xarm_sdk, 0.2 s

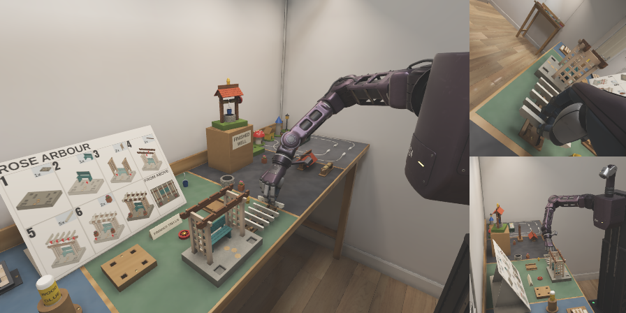R 412 -185 43, 4 11 -99, 34 93 12, 1, tips 12 33 104, 20 47 105, 5 47 105, -8 33 51, -17 33 46. Base. Camera 285 479 471, 33 -86 -38, -94 -35 -3
arm.set_servo_cartesian([411.9, -184.8, 43.1, 173.1, -0.1, 159.8])
arm.set_gripper_position(12)
arm.move_thumb(12.5, 33.2, 103.8)
arm.move_index(20.3, 46.5, 105.5)
arm.move_middle(4.6, 47.3, 104.9)
arm.move_ring(-8.2, 33.5, 51.0)
arm.move_little(-17.3, 32.8, 46.3)
base.move(0.0, 0.0, 0.0)

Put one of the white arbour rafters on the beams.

arm.set_servo_cartesian([411.3, -184.2, 51.0, 173.1, -0.1, 159.8])
arm.set_gripper_position(6)
arm.move_thumb(14.5, 48.1, 97.7)
arm.move_index(17.9, 38.4, 101.9)
arm.move_middle(4.6, 39.3, 100.9)
arm.move_ring(-8.2, 33.5, 49.0)
arm.move_little(-17.3, 32.8, 44.3)
base.move(0.0, 0.1, 0.0)
